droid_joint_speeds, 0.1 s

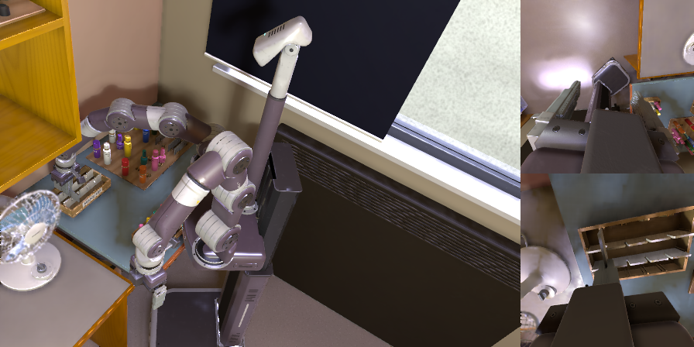R joints 5 63 18 59 -4 35 31, 578 -246 93, 7 -4 -100, -55 -83 0, 3. L joints 37 -9 14 132 0 42 -2, 252 332 355, 1 0 -100, 59 -81 0, 94. Torso joints 839. Base. Camera 247 931 1426, -24 -69 -69, -97 12 21

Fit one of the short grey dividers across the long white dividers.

[0.01, 0.03, -0.01, -0.03, 0.00, 0.01, -0.01, 1.00, -0.01, 0.00, 0.00, 0.00, 0.00, 0.00, 0.01, 0.00, 0.000, 0.000, 0.000, 0.00]
